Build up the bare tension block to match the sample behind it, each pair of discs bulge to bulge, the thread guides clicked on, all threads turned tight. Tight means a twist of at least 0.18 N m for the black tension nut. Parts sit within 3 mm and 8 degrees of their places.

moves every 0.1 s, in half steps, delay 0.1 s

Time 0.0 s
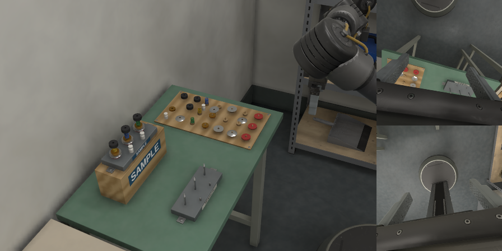C540 R621705565500600500538500592110e636625626 L587709521500600500462500408110e568628461

hold
R500496500 L500496500
R500486500e500488500 L500486500e500488500
R500474500e500474500 L500474500e500472500
R500460500e500460500 L500460500e500460500
R502452499e503454501 L502450499e502454499
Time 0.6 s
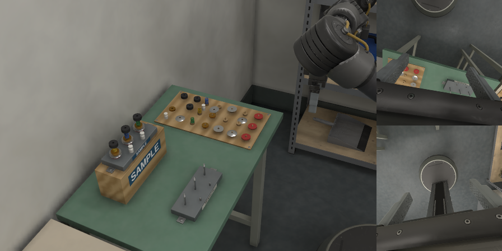C540 R621702565500600500538500592110e636622626 L587706521500600500462500408110e569626461

R502446499e504450500 L503446501e504450498
R500448500e504450500 L501448502e502450499
R500452500e502452499 L500452500e500454500
R500454500e500456500 L500454500e500456500
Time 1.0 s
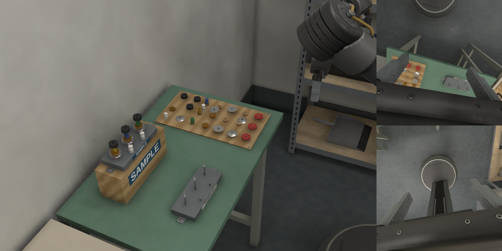C540 R621692565500600500538500592110e637613626 L587696521500600500462500408110e569616461

R500454500e500456500 L500456500e500456500
R500458500e498458501 L500460500e500458500
R500458500e498458501 L500458500e500458500
R502458499e500458500 L500458500e500458500
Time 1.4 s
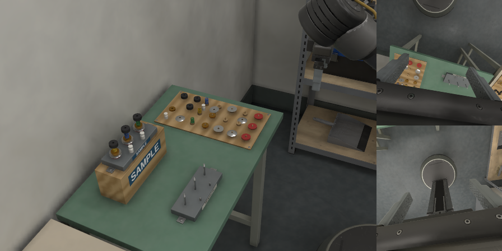C540 R621683565500600500538500592110e637604626 L587687521500600500462500408110e569607461

R500458500e500458500 L500456500e500458500
R500458500e500456500 L502456499e500456500
R500460500e498458501 L502458499e498456501
R500456500e500454500 L500456500e500456500
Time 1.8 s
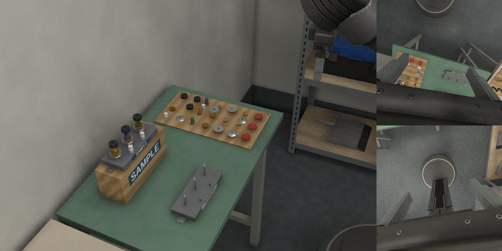C540 R621674565500600500538500592110e637595626 L587678521500600500462500408110e569599461

R500458500e498456501 L500458500e498456501
R500466500e494462501 L500468500e495462502
R502480499e494474501 L500480500e495474502
Re496490500
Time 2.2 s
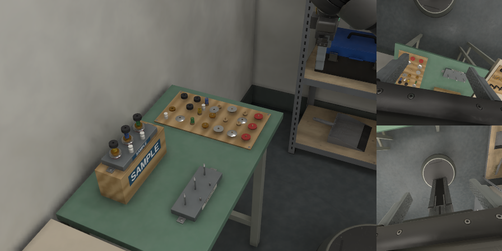C540 R621666565500600500538500592110e636587626 L587670521500600500462500408110e569590461

hold
R498498501
hold
hold
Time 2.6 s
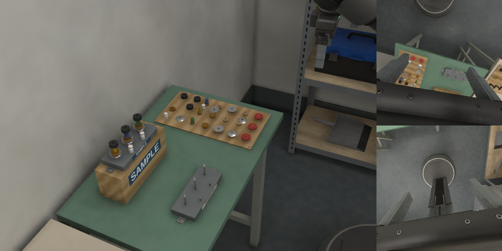C540 R621665565500600500538500592110e635585626 L587670521500600500462500408110e568589461

hold
B502500495
B506500485
B511500473
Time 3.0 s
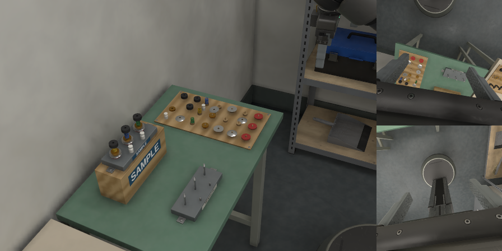C540 R621665565500600500538500592110e636585627 L587670521500600500462500408110e568589462

R498500505 B515499461
B520499450
L499500507 B524499441
L501500506 B527498435
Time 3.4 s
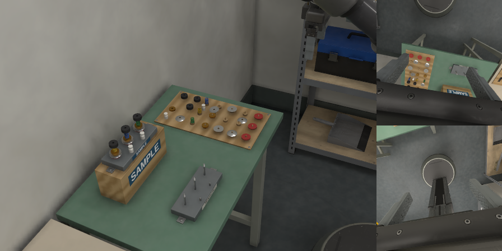C540 R621665572500600500546500589110e642585634 L583670531500600500454500411110e558589477

R501500502 B530498426
B531498423
B533498419
B533497417
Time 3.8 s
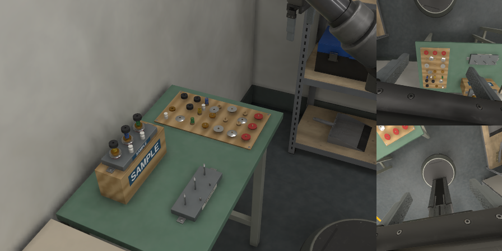C540 R623665591500600500565500576110e656585645 L577670559500600500436500424110e542589509

R503500501 B534497417
B532497421
B531498425
B528498431
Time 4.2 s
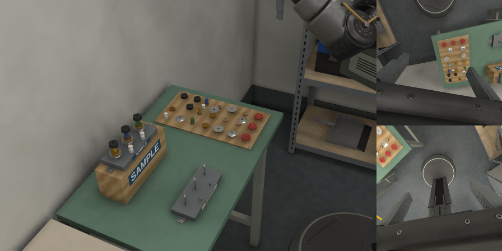C540 R631665610500600500581500559110e675585655 L578670590500600500419500441110e532589549

B525498439
B521498446
B517499458
B513499469
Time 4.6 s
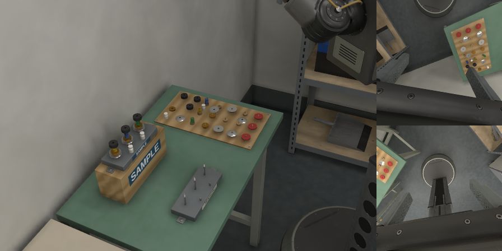C540 R638665622500600500589500545110e691585659 L583670611500600500411500455110e531589581

B509499479
R498498495 L498500495
hold
R498498495 L498498495
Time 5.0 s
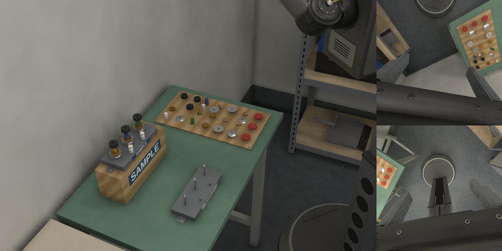C540 R643665628500600500593500537110e697585660 L587670621500600500407500463110e532589593

hold
hold
hold
hold
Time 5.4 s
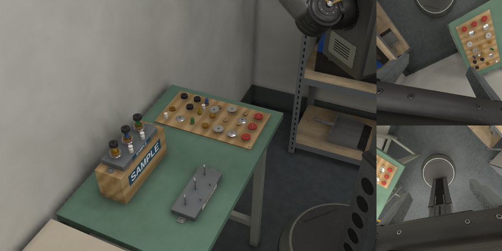C540 R642665627500600500593500537110e696585660 L587669620500600500407500462110e532589592

L500500500500498500500
L499502498499494498500
L498504501500488496500
L499508503501482493500
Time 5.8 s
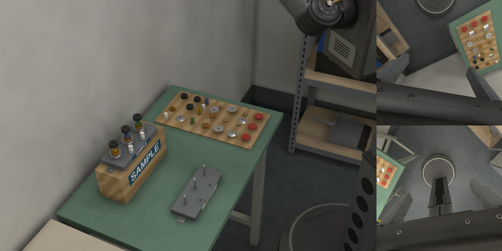C540 R643665627500600500593500537110e696585660 L587670621500600500408500461110e531589592

L498510505500474491500e475526503
L497514508499466487500e469536503
L495516509496460486500e464542503
L494518507495454485500e462546499
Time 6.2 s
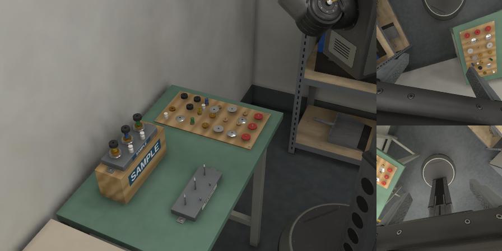C540 R643665627500600500593500537110e696585660 L586672622507600500416506446110e527594593

L493520508494448483500e456550496
L489524509494440481500e453558493
L487528510491434480500e451564489
L484532509486428480500e452570487
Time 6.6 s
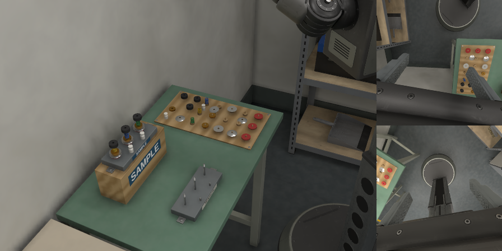C540 R643665627500600500593500537110e696585660 L585676623518598501442511419110e518604592

L480534509484422479500e449574479
L475536509481416478500e447578471
L472540506478412479500e449576466
L469544503473406479500e452582462
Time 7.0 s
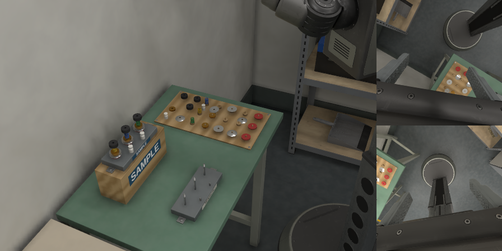C540 R643665627500600500593500537110e696585660 L581682625531595504493506400110e508619588

L463546501470406478500e455582454
L458550499468402477500e457578443
L452552495464398479500e459578438
L447556489462396480500e464574431
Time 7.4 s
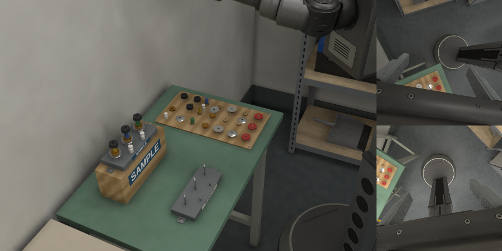C540 R643665627500600500593500537110e696585660 L574692626541591509555483418110e499635579

L443560482459394481500e470570428
L441560476459394481500e475562421
L437560472457392482500e481554414
L433560464457394482500e483542413
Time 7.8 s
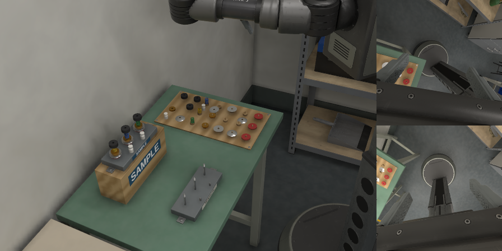C540 R642665627500600500593500537110e697586660 L564702623545588515588460472110e493649565

L433560458456396485500e489534417
L430556453457398489500e493530417
L430556446458400490500e496520414
L432552441461404491500e499512421
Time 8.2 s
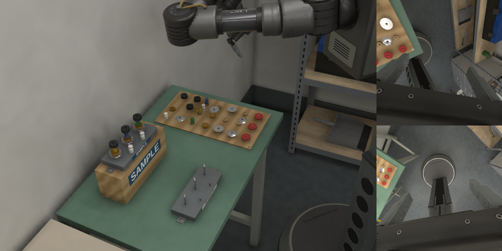C540 R642665627500600500593500537110e696585660 L549716615541589521568455558110e491656547

L434546438464406494500e502504422
L436540437465412496500e505500428
L437536434468414497500
L440532435471420500500
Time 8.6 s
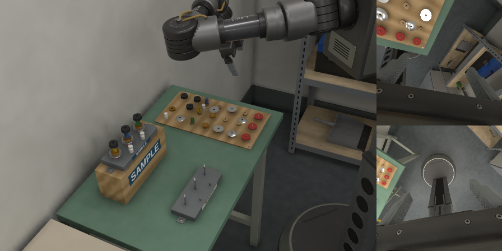C540 R642665627500600500593500537110e696585660 L537724604532592522521470593110e491658531

L444526435474426501500
L448522438477432502500
L452516443479438503500
L458512446483446506500
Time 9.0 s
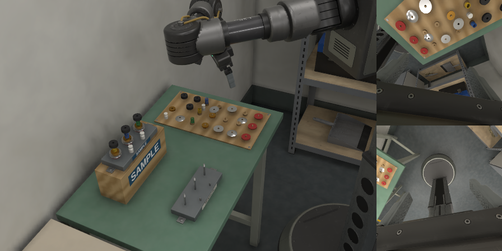C540 R643665627500600500593500537110e696585660 L524731589521596518463491592110e493654520

L463508453485452505500
R500500500 L470506459487458506500
L476504467489466505500
L481502473493476503500
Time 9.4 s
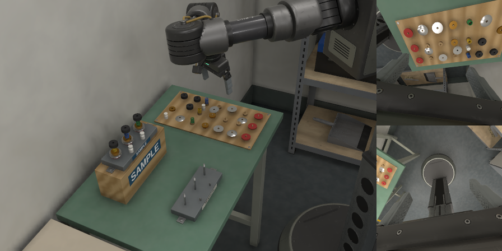C540 R643665627500600500593500537110e696585660 L516733580513598513433498574110e494650513

L487502482495482502500
L491502489496490502500
L496500495498496501500
hold
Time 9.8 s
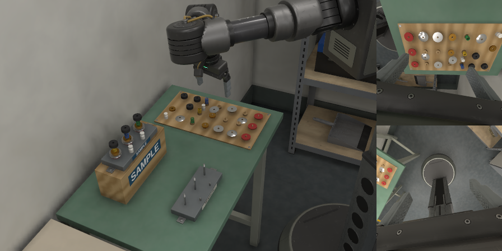C540 R642665627500600500593500537110e696585660 L513733575509599511424500565110e495649511

hold
hold
L514512502498500501460
L529526502498498501460
L552548503497498503460
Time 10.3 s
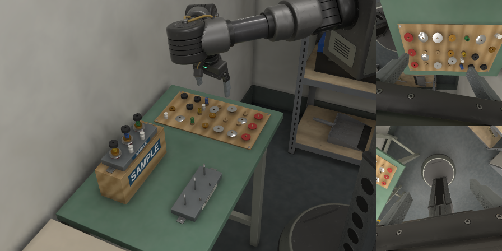C540 R642665627500600500593500537110e696585660 L514734575509599510423500564110e495649512

L566562505494498505500
L579572506494498505500
L582574507494496505500
L581576505492496506460e503586593
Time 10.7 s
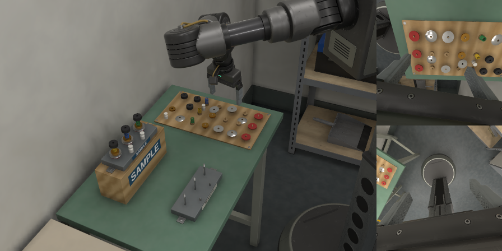C540 R643665627500600500593500537110e696585660 L526745576506600507422500563096e493659522

L579576506492496506464e508578606
L578578507492498506500e513570611
L569574506494498505500e522558606
L550562504e521542576
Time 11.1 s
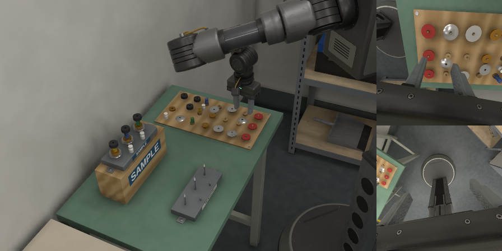C540 R642665627500600500593500537110e696585660 L542761577502600502421500561046e494675542

L529546502499500503500e515528542
L512526501
hold
hold
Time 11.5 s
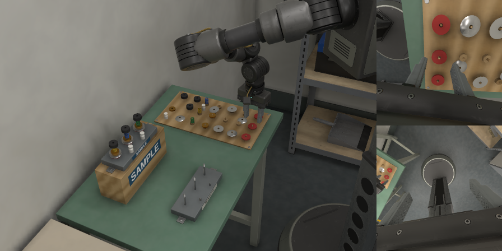C540 R643665627500600500593500537110e696585660 L549771578500600500420500561046e497682553

hold
hold
L502510499
L499522498
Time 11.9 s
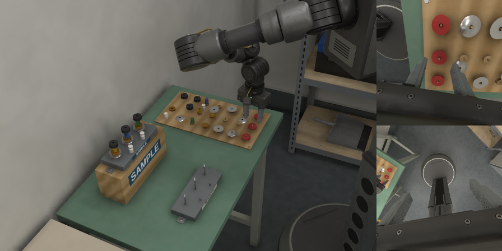C540 R642665627500600500593500537110e696585660 L549771578500600500421500561046e497682552

L499532498
L499536498
L500530500
L500520500
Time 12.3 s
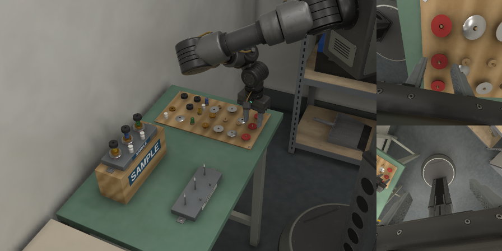C540 R642665627500600500593500537110e696585660 L549777578500600500421500561046e498685551

L500508500
hold
hold
L500500500500500500483
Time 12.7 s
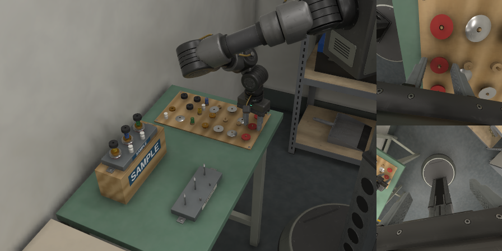C540 R643665627500600500593500537110e696585660 L549780578500600500421500561046e499686550

hold
hold
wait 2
L500498500500500500495
hold
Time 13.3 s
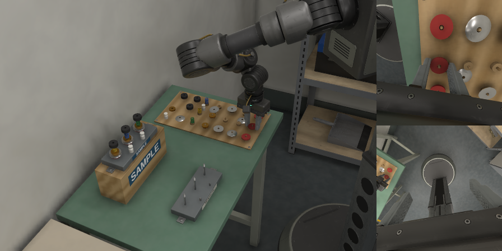C540 R642665627500600500593500537110e696585660 L549780578500600500421500561033e499686550

hold
hold
L500482500
L500458500
L498426496
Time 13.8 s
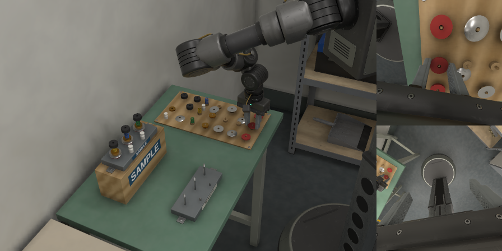C540 R642665627500600500593500537110e696585660 L549777578500600500421500561033e498685550

L492408486e480442509
L474410461e473428469
L458428436e471424417
L443450414
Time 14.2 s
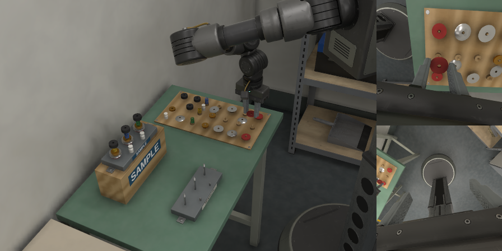C540 R643665627500600500593500537110e696585660 L547762575500600501421500561033e494675549

L437470405
L436486402
L434494403
L435498404
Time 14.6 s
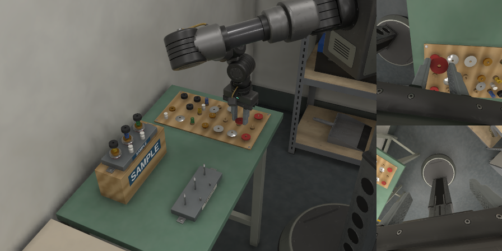C540 R642665627500600500593500537110e696585660 L533755555500600500421500561033e493660521

L435498404
L435498404
L434498403e551434413
L434500403e548444428
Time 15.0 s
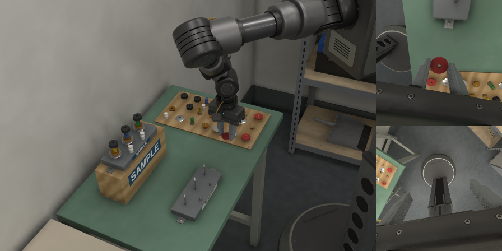C540 R643665627500600500593500537110e696585660 L520755535500600500420500561033e501642497

L437500404e544452443
L436500402e537456457
L435500404e534468463
L435498404e530476469
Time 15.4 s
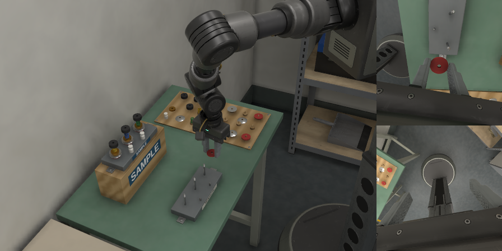C540 R642665627500600500593500537110e696585660 L507755515500600500421500561033e510632485

L435500404
L436500406
L437500410
L450498428
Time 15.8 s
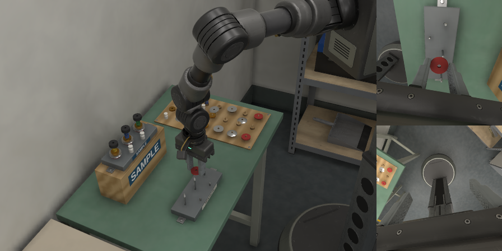C540 R643665627500600500593500537110e696585660 L494755496500600500421500561033e515628480

L465498448
L483500473
hold
hold
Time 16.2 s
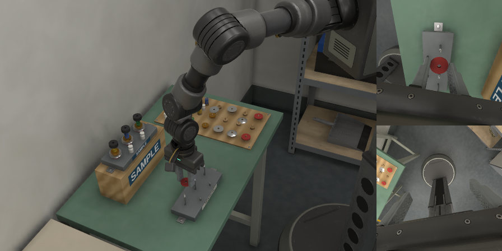C540 R642665627500600500593500537110e696585660 L488755487500600500421500561033e515628480

hold
hold
L495516494
L491532489
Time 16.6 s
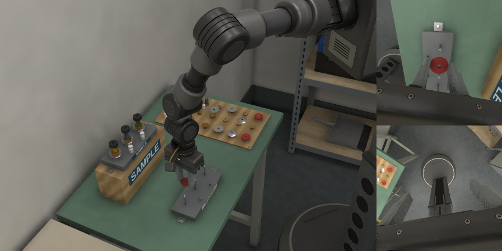C540 R642665627500600500593500537110e696585660 L488755487500600500421500561033e515629480

L491538489
L490530493
L496522495
L499516498
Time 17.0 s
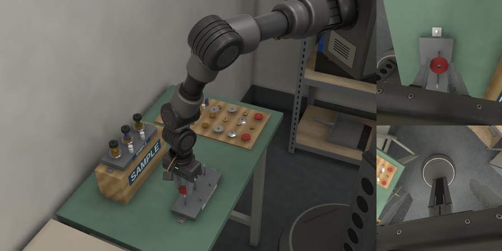C540 R642665627500600500593500537110e696585660 L486762485500600500421500561033e512634482

L502514499
L500516500
L502518499
L500524500
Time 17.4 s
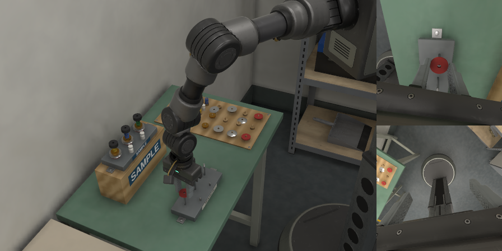C540 R643665627500600500593500537110e696585660 L486765485500600500420500561033e510637483

L500540500
L500554500
L500552500e469542543
L500536500e472530541
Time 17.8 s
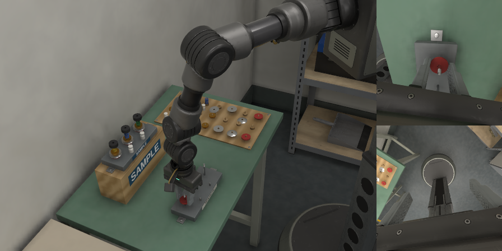C540 R643665627500600500593500537110e696585660 L486774485500600500421500561033e507643487

L502518499e482516528
hold
hold
hold
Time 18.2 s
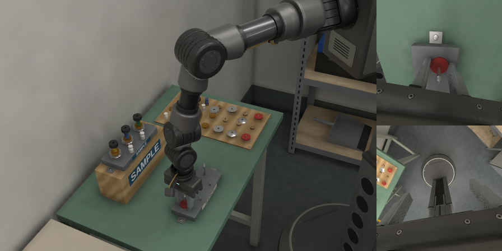C540 R642665627500600500593500537110e696585660 L486777485500600500421500561033e503647493

L501500502
L501500502500500500510
L501500502500500500508
L500500500
